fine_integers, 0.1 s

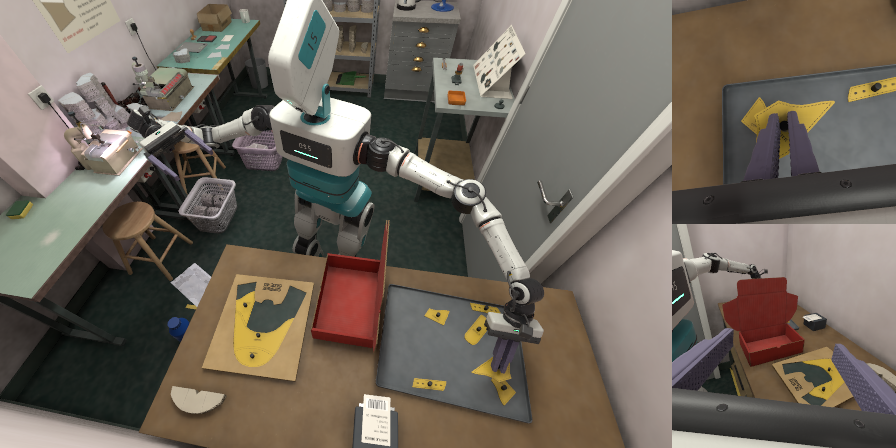R 392 -278 428, 14 96 -23, 98 -16 -10, 128. L 430 803 117, 48 15 -86, 30 -95 0, 11. Base. Camera 843 507 1078, -54 -31 -79, -48 88 -2
39234,-27806,42803,-15384,-12077,-11159,12800,42966,80296,11712,-29197,-4462,-7974,1132,0,0,0

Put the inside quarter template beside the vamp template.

39213,-27825,42804,-15382,-12076,-11163,12800,46309,77864,15121,-29187,-4646,-7912,9,-2,-1,-3
